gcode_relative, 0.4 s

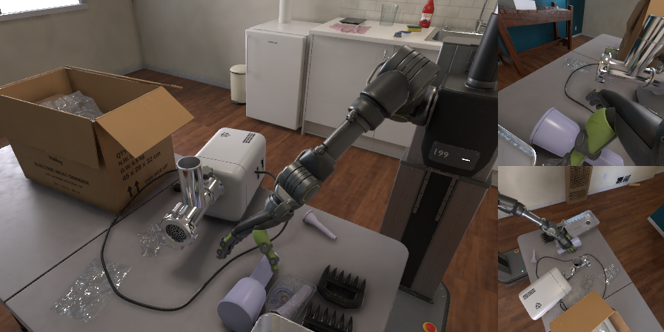R 605 -312 111, 46 26 -85, 13 -97 -22, 83, tips 16 -16 107, 25 114 101, 7 116 105, -11 116 101, -32 110 81. Camera 996 -48 681, -69 -46 -56, -55 83 0

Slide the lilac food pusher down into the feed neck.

G91 G1 X18.8 Y11.1 Z-37.7
M100 (thumb) 0.2 5.8 2.2
M100 (index) -0.1 -4.7 3.0
M100 (middle) 0.0 -5.1 3.7
M100 (ring) 0.1 -6.0 4.4
M100 (little) 1.0 -4.9 3.7
